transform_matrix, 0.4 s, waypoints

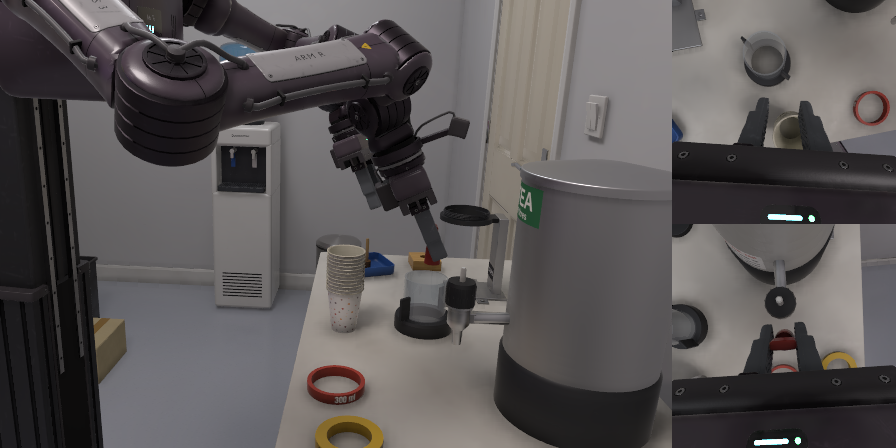R 560 -68 240, 42 5 -90, 11 -99 0, 21. L 458 169 249, 41 -7 -91, -16 -99 0, 30. Base. Camera 529 -835 475, -14 96 -26, 99 15 3
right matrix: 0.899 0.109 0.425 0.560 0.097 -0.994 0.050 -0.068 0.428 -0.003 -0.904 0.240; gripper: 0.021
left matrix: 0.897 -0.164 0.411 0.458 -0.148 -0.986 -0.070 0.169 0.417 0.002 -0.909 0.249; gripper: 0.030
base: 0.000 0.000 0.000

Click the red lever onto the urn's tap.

right matrix: 0.900 0.109 0.422 0.564 0.097 -0.994 0.049 -0.065 0.425 -0.003 -0.905 0.250; gripper: 0.000
left matrix: 0.896 -0.164 0.412 0.458 -0.148 -0.986 -0.071 0.169 0.418 0.002 -0.909 0.249
